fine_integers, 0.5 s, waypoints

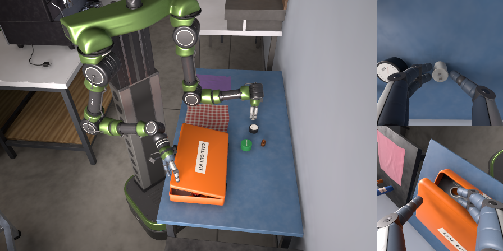R 414 -141 132, 47 -8 -88, -87 15 -47, 67, tips 0 -42 145, 12 41 147, -12 41 147. L 292 522 36, 1 0 -100, -64 77 -1, 34, tips 0 27 145, 12 -24 147, -12 -24 147. Base. Camera 1193 -590 1334, -58 41 -70, 61 79 -5
41441,-14136,13211,-17879,21217,-5380,6653,0,-4246,14548,1151,4102,14658,-1151,4132,14700,29182,52180,3637,-10621,29522,-71,3395,0,2734,14501,1151,-2368,14651,-1151,-2372,14655,0,0,0

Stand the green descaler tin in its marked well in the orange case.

41472,-14079,13231,-17807,21278,-5352,6532,0,-4220,14547,1152,4148,14663,-1152,3934,14601,32407,47547,8603,-8144,30388,82,7931,0,4934,14501,1152,-4768,14651,-1152,-4772,14655,-1,5,-3
